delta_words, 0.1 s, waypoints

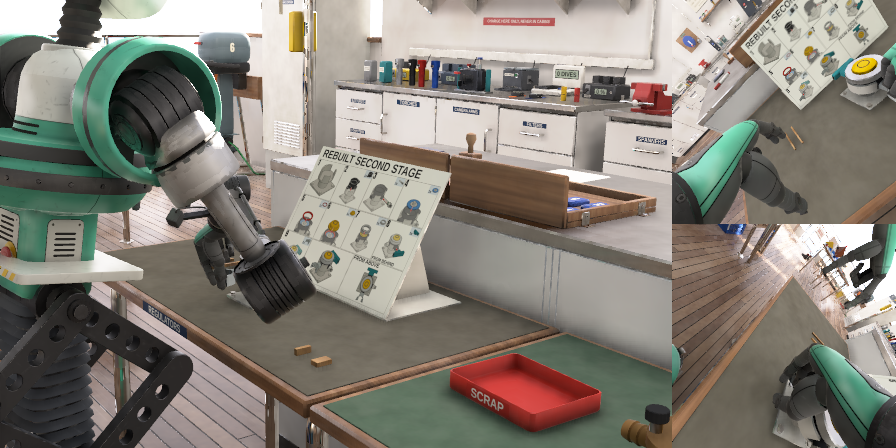R -225 491 1604, 15 99 8, -53 1 85, 8, tips 14 31 124, 15 64 126, 6 44 74, -10 40 66, -21 39 60. L -368 383 1817, -1 100 1, -89 0 -45, 92, tips 15 7 124, 24 -101 125, 6 -100 125, -10 -40 66, -21 -39 60. Base. Camera 545, 0 23 97, 100 -1 0

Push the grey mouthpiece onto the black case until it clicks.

R left 3 up 1 near 2 tipaway 0 close 1t489501498i498502500m500500499r500500500l501500500 L right 0 open 1t500500500m500500500r500500500l500500500 B499500500
